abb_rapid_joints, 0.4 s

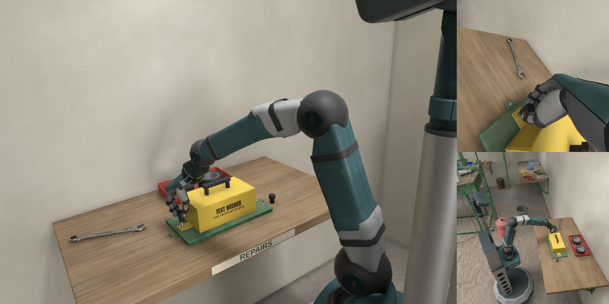R joints 3 10 108 25 0, 601 -17 924, 0 0 -100, 100 -6 0, 15, tips 16 29 124, 24 57 125, 6 60 126. Torso joints 456. Base. Camera -68 630 1434, 55 -76 -34, -82 -56 -7
MoveAbsJ [3.4,10.3,107.8,25.1,0.3], vmax, fine, tool0;
g_MoveTo 14.9;
Set_thumb [15.6,28.6,124.3];
Set_index [24.1,57.4,125.2];
Set_middle [5.8,59.7,125.5];
Set_torso [456.2];
Set_base [0.0,0.0,0.0];

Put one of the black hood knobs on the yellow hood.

MoveAbsJ [3.7,10.8,108.4,23.9,-0.1], vmax, fine, tool0;
g_MoveTo 0.1;
Set_thumb [16.7,46.4,119.3];
Set_index [22.6,50.3,122.5];
Set_middle [6.2,49.9,120.6];
Set_base [0.1,0.0,0.0];
